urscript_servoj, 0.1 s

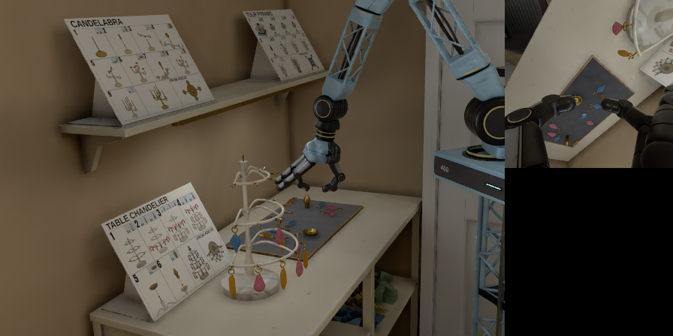R joints 24 25 -15 133 23 12 -50, 468 -324 231, 15 -14 -98, 97 -16 17, 40, tips 0 -33 158, 30 125 157, 0 30 161, -30 122 159. Torso joints 651. Base. Camera 1190 1319 788, -29 -92 -26, -95 31 -5
servoj([0.4221, 0.4353, -0.2665, 2.3154, 0.4067, 0.2158, -0.8647])
rq_move(188)
set_thumb([0.000, -0.033, 0.158])
set_index([0.030, 0.125, 0.157])
set_middle([0.000, 0.030, 0.161])
set_ring([-0.030, 0.122, 0.159])
set_torso([0.651])
set_base([0.000, 0.000, 0.0000])

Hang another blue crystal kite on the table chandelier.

servoj([0.5747, 0.4679, -0.1452, 2.2928, 0.3647, 0.1806, -1.0388])
set_middle([0.000, 0.030, 0.160])
set_ring([-0.030, 0.126, 0.156])
set_base([0.000, 0.000, 0.0002])
